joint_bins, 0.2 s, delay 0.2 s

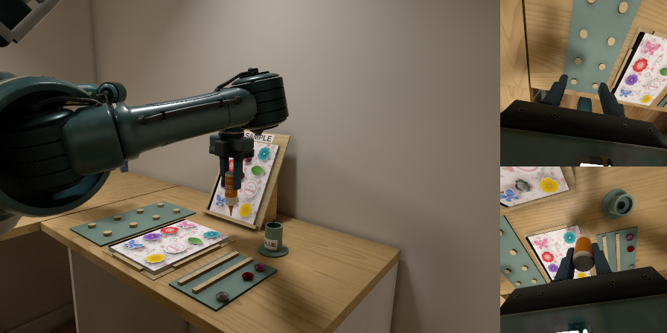R joints 102 27 -101 82 -79 86 -126, 523 -120 164, 1 1 -100, -1 -100 -1, 30. L joints 102 55 -95 112 -82 91 -124, 420 230 170, 0 -1 -100, -1 -100 1, 57. Torso joints 361. Base. Camera -149 -717 419, 76 61 -23, 63 -78 2

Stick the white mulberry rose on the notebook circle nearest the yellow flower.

126 137 128 112 126 132 104 59 128 128 128 128 128 128 128 133 128 128 128 128
